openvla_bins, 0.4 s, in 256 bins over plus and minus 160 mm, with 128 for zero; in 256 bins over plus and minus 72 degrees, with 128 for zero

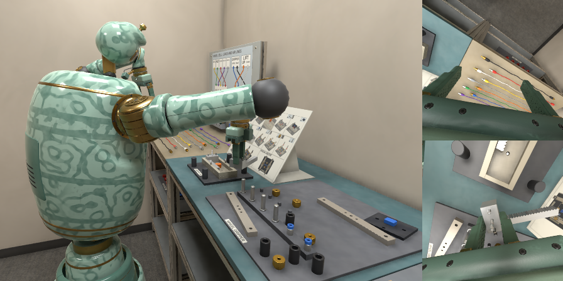R 97 68 938, 0 97 23, 56 -19 81, 27. L -305 -190 1260, 15 92 36, -65 -18 74, 110. Base. Camera 388, 0 -97 -24

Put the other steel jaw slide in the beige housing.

119 121 144 128 100 122 0 128 128 128 128 128 128 255 128 128 128
